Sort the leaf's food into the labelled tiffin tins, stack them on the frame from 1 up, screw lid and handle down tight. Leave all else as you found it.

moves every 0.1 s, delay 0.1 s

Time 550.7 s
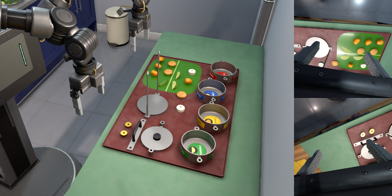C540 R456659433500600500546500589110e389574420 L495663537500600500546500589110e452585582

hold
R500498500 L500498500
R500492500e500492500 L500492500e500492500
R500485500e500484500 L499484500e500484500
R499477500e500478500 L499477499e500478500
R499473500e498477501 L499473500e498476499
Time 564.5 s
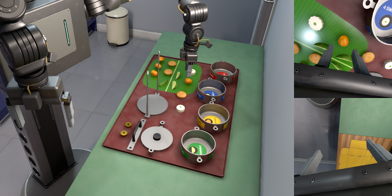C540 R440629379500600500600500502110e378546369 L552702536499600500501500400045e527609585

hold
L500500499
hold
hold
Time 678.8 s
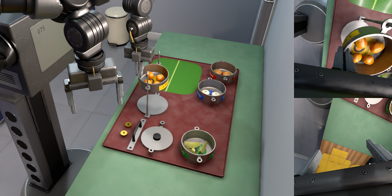C540 R469629395500600500596500529110e411547369 L495681498500600499595500469003e525584544

L500545500e511539488
L500543500e509539490
L500537501e506534492
L500529500e504525494
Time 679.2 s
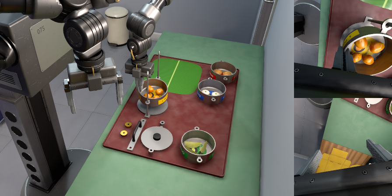C540 R469629395500600500596500529110e411547369 L495699498500600499595500469003e528600540

L500518500
L499512500500499500516
L499505500
hold
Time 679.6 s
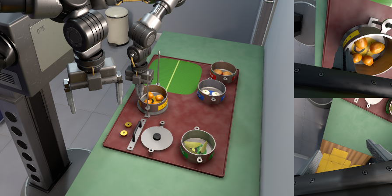C540 R469629395500600500596500529110e412546369 L495704499500600498595499469009e529605540

hold
hold
hold
hold
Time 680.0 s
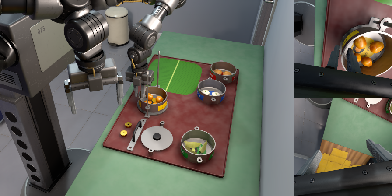C540 R469629395500600500596500529110e411547369 L495705498500600499595500469019e529605539

hold
hold
hold
hold
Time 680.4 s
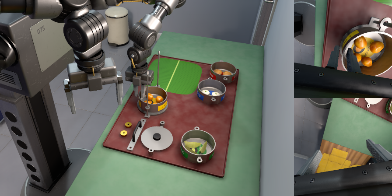C540 R469629395500600500596500529110e411547369 L495705498500600499595500469019e529605539

hold
L500489500
L501477500500500500503
L503461499500499500500
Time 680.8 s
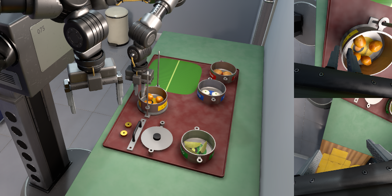C540 R469629395500600500596500529110e411546369 L495701498500600499595500469019e528601540

L508451498500498500500
L519449494500497500500
L531456491501496500500e490463518
L543470487501496501500e493477513
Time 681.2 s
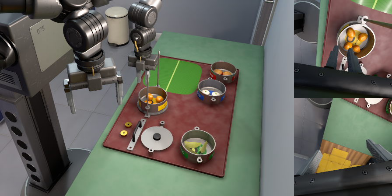C540 R469629395500600500596500529110e411547369 L502681496500600499596500473022e525585547

L552484485500497500500e497492506
L557497488500497500500e501503501
L558505494500497500500e503508501
L557509506500497499500e503510505
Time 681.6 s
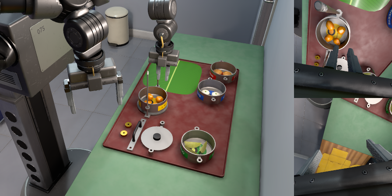C540 R469629395500600500596500529110e411546369 L524678491499600499597501477022e525584548

L555510517500497499500e503510510
L551510529500496499500e502509517
L548510536500496499500
L543510541501497499500
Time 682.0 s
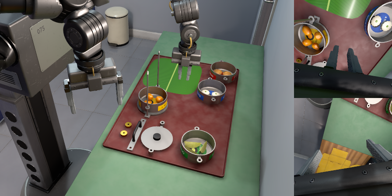C540 R469629395500600500596500529110e411547369 L546682501499600499598501482022e526588554

L540509543501497499500
L537509546
L536508548500497499500
L534509549500497500500
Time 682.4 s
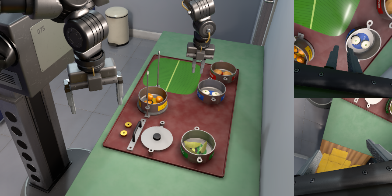C540 R469629395500600500596500529110e411547369 L562685519500600500599500486022e525592564

L534509548500497500500
L534510548501497499500
L533511546501497499500e502520508
L528513541e503522504
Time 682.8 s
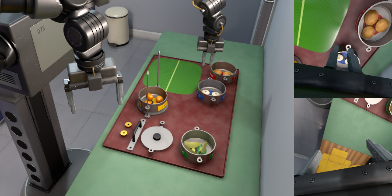C540 R469629395500600500596500529110e411547369 L576689539500600500600500490022e526598569

L523514533500498500500
L515513521
L506510509
L501506502
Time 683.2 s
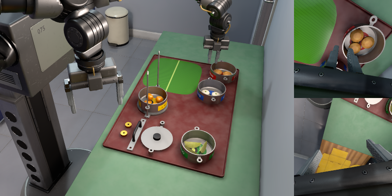C540 R469629395500600500596500529110e411547369 L582695549499600500600501492022e527604568

hold
hold
hold
L500507500500499499500
L499515500e500513503
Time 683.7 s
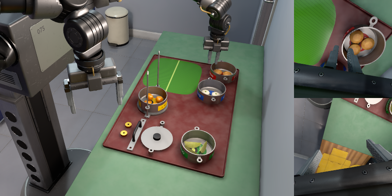C540 R469629395500600500596500529110e411547369 L582695549500600500600500492022e527605568

L498523501e501518503
L499524501
L500520501
L500515500
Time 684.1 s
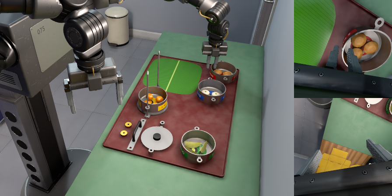C540 R469629395500600500596500529110e411547369 L582704549500600500600500493022e527612568

L500507500
hold
hold
L500499500500499500478
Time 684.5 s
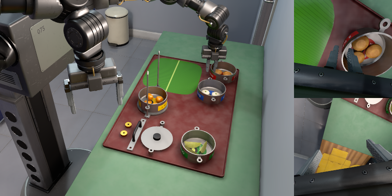C540 R469629395500600500596500529110e411547369 L582707549500600500600500493022e527613568

hold
hold
hold
hold
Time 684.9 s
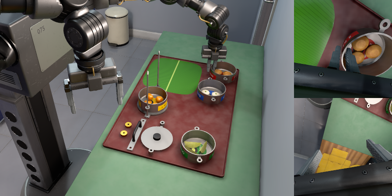C540 R469629395500600500596500529110e411547369 L582707549500600500600500494004e527613568

hold
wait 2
L500489500
L499477499500501500500
L495462496
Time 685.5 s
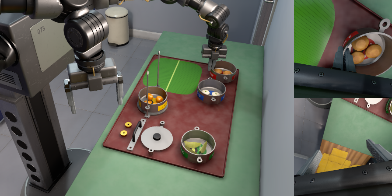C540 R469629395500600500596500529110e411547369 L582703549500600500600500493003e527611568

L488453493500502500500
L481448489500503500500
L474451486500503500500
L469454482500503500500e488466516
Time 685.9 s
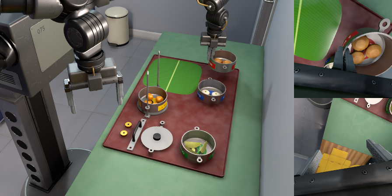C540 R469629395500600500596500529110e411547369 L575684545500600500599500490003e524598575

L465457480500503500500e487463512
L461460477500503500500e487463507
L459464476500503500500e487467505
L458466475500503501500e486466502
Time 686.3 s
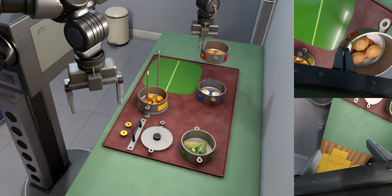C540 R469629395500600500596500529110e411547369 L560667536501600500599499485003e518584579

L458469476500503501500e487470501
L456470475500503501500e487470497
L455471474500503501500e487471495
L455472473e488473493
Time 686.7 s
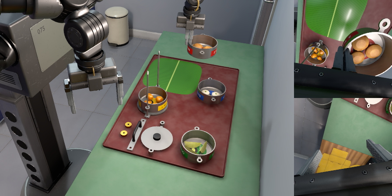C540 R469629395500600500596500529110e411547369 L543655527500600500598500481003e513572578

L454473472500502500500e490477491
L454475473500503500500e491479489
L454477473500503501500e491480487
L453479472499503501500e491479484
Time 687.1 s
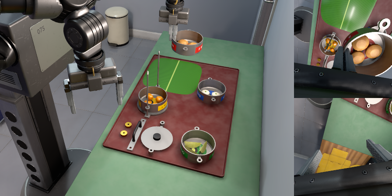C540 R469629395500600500596500529110e412547369 L524645516501600501598500478003e509563574

L452481472500503501500e491480481
L450485471500504500500e492481478
L450492471500504501500e494485474
L456504474499504501500e500491473
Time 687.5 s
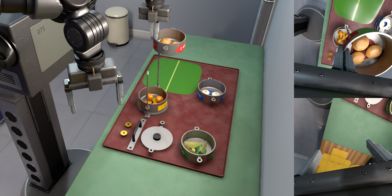C540 R469629395500600500596500529110e411547369 L505639504501600501596499473003e506555565

L466517479499503501500e505499472
L479529487500503501500
L490534494
L497527498
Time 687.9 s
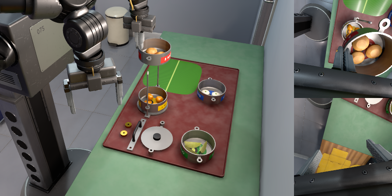C540 R469629395500600500596500529110e411547369 L495649499500600501595501469003e510557555

L499517500499500500500
hold
hold
L499499500
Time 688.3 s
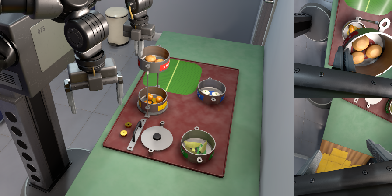C540 R469629395500600500596500529110e411547369 L495653499499600500595501469003e512560554

hold
hold
L501505499
L501509499499501499500
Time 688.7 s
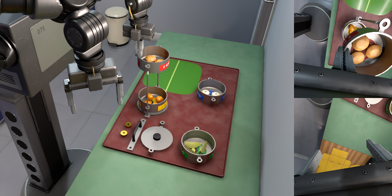C540 R469629395500600500596500529110e411547369 L495654498499600500595501469003e512561554

L501511500
L500510500
L500510500
L500509500
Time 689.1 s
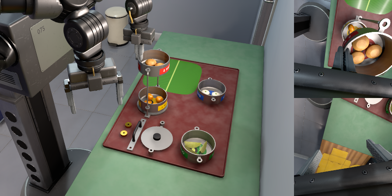C540 R469629395500600500596500529110e411547369 L495659498500600499595500468003e515564552

hold
L499501500
hold
hold
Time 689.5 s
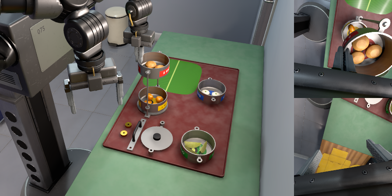C540 R469629395500600500596500529110e411547369 L495660498500600499595500468003e515565551

hold
L501499500
L501498500499499501500
L500500500
L500502501
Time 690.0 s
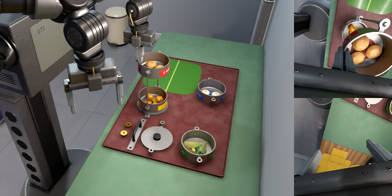C540 R469629395500600500596500529110e411547369 L495660498499600499595501469003e515565552

L500504501
L500504500
hold
hold
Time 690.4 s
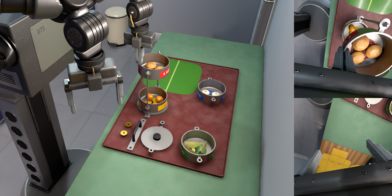C540 R469629395500600500596500529110e411547369 L495662498499600498595501469003e516567552

hold
L500509500
L500520500e507512490
L500533500e512521486
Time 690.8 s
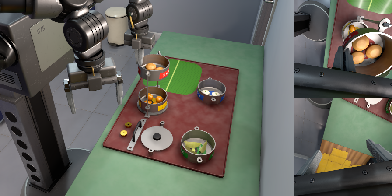C540 R469629395500600500596500529110e411547369 L495666499499600499595501469003e518569550

L500540500e514529483
L500545501501501499500e517536482
L500544501e514536481
L499537500
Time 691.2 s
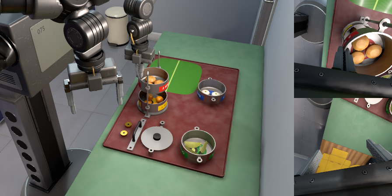C540 R469629395500600500596500529110e411547369 L495683499499600500595501468003e524583543

L499529500
L499518500
L500511501500500500516
L500505500
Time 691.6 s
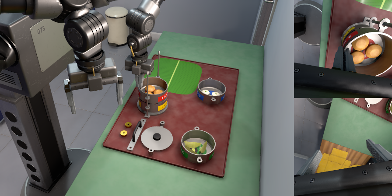C540 R469629395500600500596500529110e411547369 L495693499499600500595501468003e526591540

hold
hold
hold
hold
L500489500
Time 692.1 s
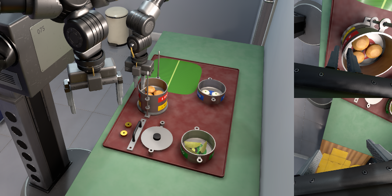C540 R469629395500600500596500529110e411547369 L495693499499600500595501468019e526592540

L502478500
L509469500500498500500
L519468499500497500503
L535475496500496500500e494482522
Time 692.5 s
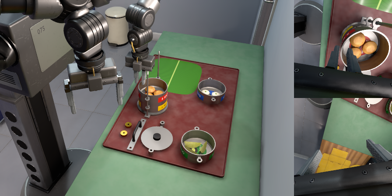C540 R469629395500600500596500529110e411547369 L497684498499600500595500470019e524583546

L549487495500496500500e497492518
L557497492500496500500e500501510
L555503487500496500500e503508498
L550507476500496499500e504511480
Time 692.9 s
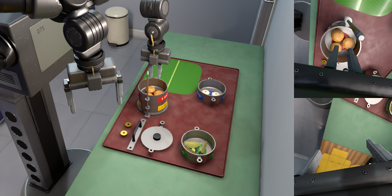C540 R469629395500600500596500529110e411547369 L517679496499600499597501475022e524582550

L541509464500495499500e503510465
L530510452500495499500
L520510446500496499500
L511509442500496499500
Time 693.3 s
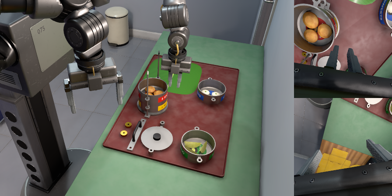C540 R469629395500600500596500529110e411547369 L532682480499600499598501482022e524587533

L506509441500496499500
L502510442500496499500
L499510441500497499500
L498511440500497499500e476517439
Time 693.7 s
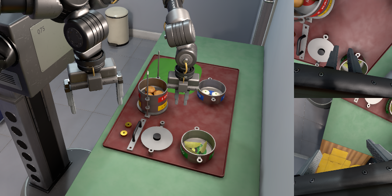C540 R469629395500600500596500529110e411547369 L535686457500600500599500487022e519593509

L498512442500497500500e471519440
L499514450499496500500
L499515459499497499500
L499514476500498499500
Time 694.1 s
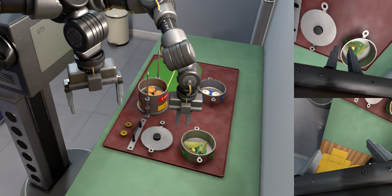C540 R469629395500600500596500529110e411547369 L535691435499600500600501492022e508602487

L499511489
L501506498
L500503500
hold
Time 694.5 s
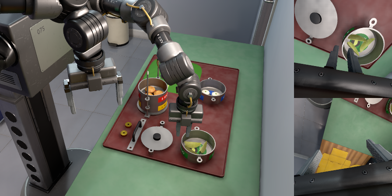C540 R469629395500600500596500529110e411547369 L535694431500600500600500493022e505606483

hold
hold
L500508500
L500516500
L499524500
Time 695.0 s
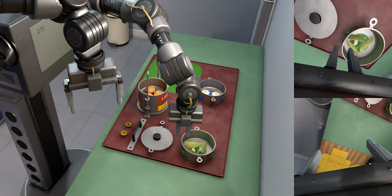C540 R469629395500600500596500529110e411547369 L535697431500600500600500493022e505608483

L500525499
L500521499
L500515500
hold
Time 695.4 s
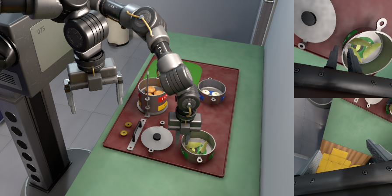C540 R469629395500600500596500529110e411547369 L535706430500600500600500493022e504615481

L499502500
L500500500
L500500500500500500478
hold
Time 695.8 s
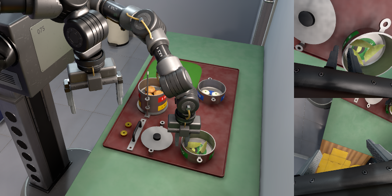C540 R469629395500600500596500529110e411547369 L535707430500600500600500493022e504615481

hold
hold
hold
hold
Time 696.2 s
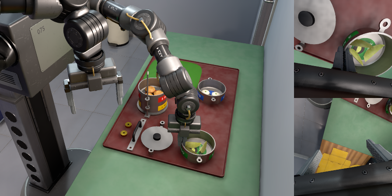C540 R469629395500600500596500529110e411547369 L535707430500600500600500493003e503615481

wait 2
L500489501
L499478502
L497463510500502500500
L493455519500503500500
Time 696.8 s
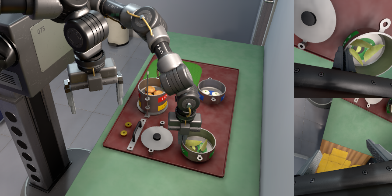C540 R469629395500600500596500529110e411547369 L534701431500600500600500493003e506609484

L491450528500504500500
L488453533500504500500
L486455538500504500500
L486458539500504500500
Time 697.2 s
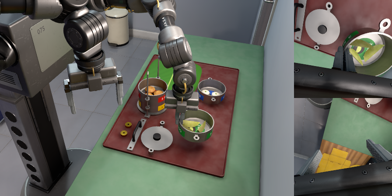C540 R469629395500600500596500529110e411547369 L530682442500600500599500488003e515591501

L485459541500504500500e508460545
L484460542500503501500e503460543
L483460543501503501500
L482461544501504501500
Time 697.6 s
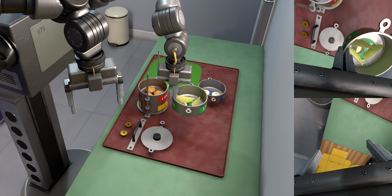C540 R469629395500600500596500529110e411547369 L524666458500600499598500483003e517576520

L482464544500504500500e495468545
L480465543500504500500e489465545
L476468544501503500500e487469544
L472471544501504501500e488476545
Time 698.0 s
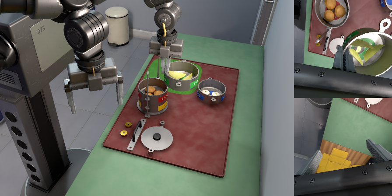C540 R469629395500600500596500529110e411547369 L517652476500600499597499477003e514564538

L466478543500504501500e489482544
L462486540500504501500
L462497535501503500500
L466506528501503500500
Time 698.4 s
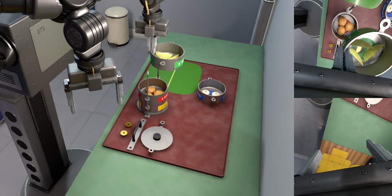C540 R469629395500600500596500529110e411547369 L503644492500600499596500472003e510558554

L476517517
L488522508500501501500
L497521502
L500514500
